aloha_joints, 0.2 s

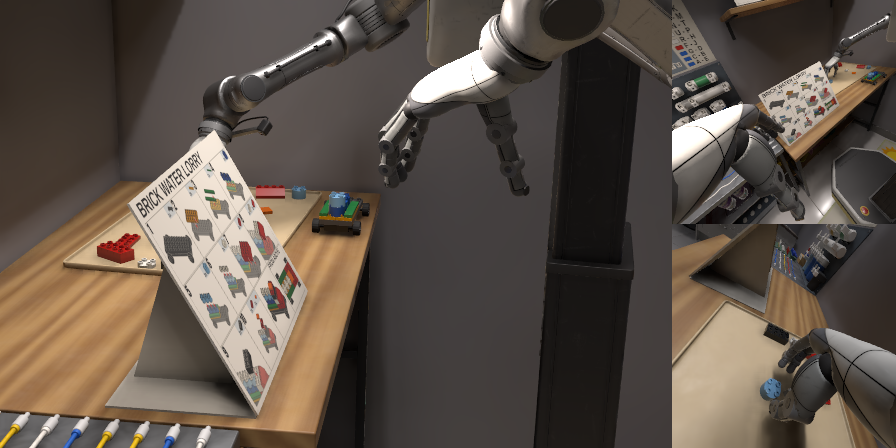R joints 41 48 -69 96 79 -38 -34, 580 -157 53, 0 0 -100, 20 98 0, 51, tips 13 17 134, 26 85 135, 7 85 135, -11 44 71. L joints -57 20 83 136 117 -103 -27, 30 500 345, -7 -33 -94, -98 19 0, 104, tips 9 10 133, 25 -112 135, 6 -113 135, -11 -113 131. Torso joints 873. Base. Camera -87 1430 578, 24 -92 -30, -97 -26 2
[-0.987, 0.341, 1.457, 2.366, 2.050, -1.806, -0.471, 1.00, 0.009, 0.010, 0.133, 0.025, -0.112, 0.135, 0.006, -0.113, 0.135, -0.011, -0.113, 0.131, 0.723, 0.838, -1.203, 1.674, 1.375, -0.671, -0.591, 0.50, 0.013, 0.017, 0.134, 0.026, 0.085, 0.135, 0.007, 0.085, 0.135, -0.011, 0.044, 0.071, 0.873, 0.000, 0.000, 0.000]

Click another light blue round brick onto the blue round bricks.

[-0.987, 0.341, 1.457, 2.366, 2.050, -1.806, -0.471, 1.00, 0.009, 0.010, 0.133, 0.025, -0.112, 0.135, 0.006, -0.113, 0.135, -0.011, -0.113, 0.131, 0.713, 0.820, -1.206, 1.641, 1.381, -0.661, -0.619, 0.42, 0.014, 0.022, 0.135, 0.026, 0.080, 0.136, 0.007, 0.081, 0.136, -0.011, 0.044, 0.070, 0.873, 0.000, 0.000, 0.000]
